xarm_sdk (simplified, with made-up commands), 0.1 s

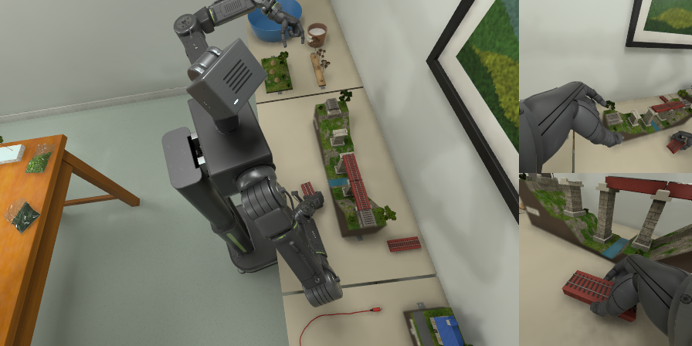R 298 -92 18, 1 54 -84, 100 -3 0, 25, tips 13 12 105, 13 62 105, 5 37 60, -8 34 53, -17 32 48. L 401 372 433, -12 -70 -71, -98 17 0, 37, tips 12 -6 105, 12 -73 106, 6 -36 62, -9 -33 55, -18 -33 50. Base. Camera 44 -435 1115, 6 44 -90, 94 -33 -10
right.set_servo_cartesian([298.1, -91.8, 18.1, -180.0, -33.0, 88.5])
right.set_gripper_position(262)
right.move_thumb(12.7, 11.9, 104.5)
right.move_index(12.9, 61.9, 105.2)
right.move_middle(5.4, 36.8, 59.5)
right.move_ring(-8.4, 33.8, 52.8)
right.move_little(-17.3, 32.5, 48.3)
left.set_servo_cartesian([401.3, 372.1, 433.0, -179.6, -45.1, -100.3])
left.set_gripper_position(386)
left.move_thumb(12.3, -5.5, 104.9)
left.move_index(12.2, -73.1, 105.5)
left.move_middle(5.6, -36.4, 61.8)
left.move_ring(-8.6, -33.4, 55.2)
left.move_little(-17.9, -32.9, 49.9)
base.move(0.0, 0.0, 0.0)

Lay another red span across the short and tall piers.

right.set_servo_cartesian([300.3, -91.0, 45.7, -180.0, -33.2, 88.3])
right.set_gripper_position(107)
right.move_thumb(13.8, 31.8, 100.5)
right.move_index(15.1, 44.0, 100.1)
right.move_middle(5.4, 36.8, 57.4)
right.move_ring(-8.4, 33.8, 50.8)
right.move_little(-16.6, 32.5, 46.9)
left.set_servo_cartesian([401.2, 372.1, 433.0, -179.5, -45.0, -100.4])
left.set_gripper_position(389)
left.move_thumb(12.3, -5.7, 104.9)
left.move_index(12.2, -73.3, 105.5)
left.move_middle(5.6, -36.4, 61.9)
left.move_ring(-8.6, -33.4, 55.1)
left.move_little(-17.6, -32.8, 50.0)
base.move(0.1, -0.1, 0.0)
